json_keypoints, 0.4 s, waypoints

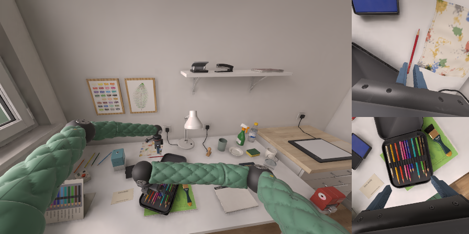R 557 193 160, 28 -5 -96, -16 -99 0, 104. L 953 280 68, 0 0 -100, 96 27 0, 16. Base. Camera 158 17 791, 89 13 -43, 14 -99 0
{"right": {"points": [523.9, 198.5, 275.4, 567.3, 253.7, 160.0, 546.9, 131.5, 160.5]}, "left": {"points": [952.9, 279.7, 187.8, 970.4, 284.3, 67.9, 935.9, 274.7, 67.8]}, "base": [0.0, 0.0, 0.000]}

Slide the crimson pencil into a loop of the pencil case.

{"right": {"points": [524.2, 198.7, 275.3, 567.5, 253.8, 159.8, 547.1, 131.6, 160.3]}, "left": {"points": [956.7, 272.4, 131.5, 973.7, 276.9, 11.4, 939.2, 267.3, 11.5]}}
